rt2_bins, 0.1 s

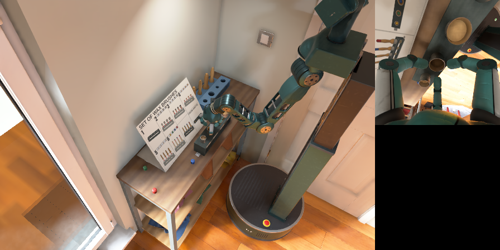R 400 198 107, 0 0 -100, -100 3 0, 42, tips 0 -30 137, 25 15 137, -25 15 136. Base. Camera 18 1042 1233, 34 -54 -77, -84 -54 1

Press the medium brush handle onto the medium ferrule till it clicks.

0 128 128 128 128 128 128 183 128 128 128 128 128 128 128 128 128 128 128 128
